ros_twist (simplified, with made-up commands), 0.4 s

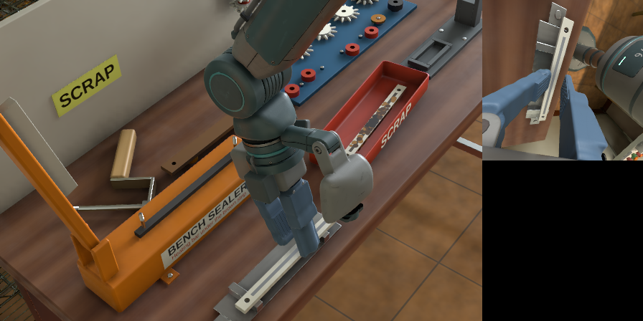R 389 206 47, -28 -12 -95, -87 -39 31, 22. Base. Camera -109 459 740, 68 -24 -69, -41 -91 -8

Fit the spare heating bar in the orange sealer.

twist: {linear: {x: 0.002, y: 0.002, z: -0.040}, angular: {x: 0.00, y: 0.00, z: 0.00}}
gripper: {position: 0.022}
cmd_vel: {linear: {x: 0.000, y: 0.000}, angular: {z: 0.000}}
